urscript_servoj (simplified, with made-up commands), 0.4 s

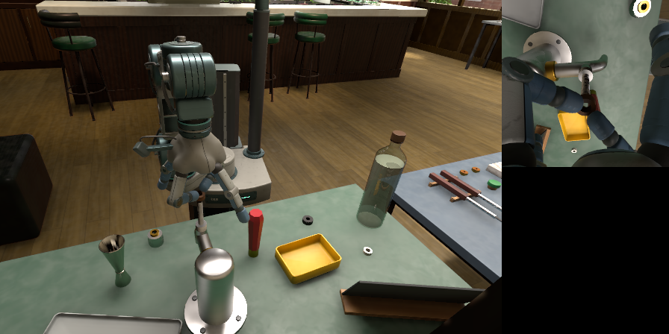R joints 48 -60 1 85 1 94 -131, 488 -61 1149, 0 0 -100, -79 62 0, 14, tips 0 -16 127, 102 0 153, 0 16 127, -107 0 151. Torso joints 582. Base. Camera 987 -54 1556, -82 16 -55, 17 98 4
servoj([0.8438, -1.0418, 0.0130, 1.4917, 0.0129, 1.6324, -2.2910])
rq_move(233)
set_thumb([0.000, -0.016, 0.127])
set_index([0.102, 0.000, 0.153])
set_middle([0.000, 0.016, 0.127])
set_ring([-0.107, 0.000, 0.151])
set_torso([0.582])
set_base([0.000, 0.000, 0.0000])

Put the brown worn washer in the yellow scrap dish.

servoj([0.7179, -0.9607, -0.0722, 1.4606, 0.0143, 1.7512, -2.1119])
rq_move(255)
set_thumb([0.000, -0.015, 0.126])
set_middle([0.000, 0.014, 0.125])
set_ring([-0.102, 0.000, 0.154])
set_base([0.000, 0.000, 0.0002])
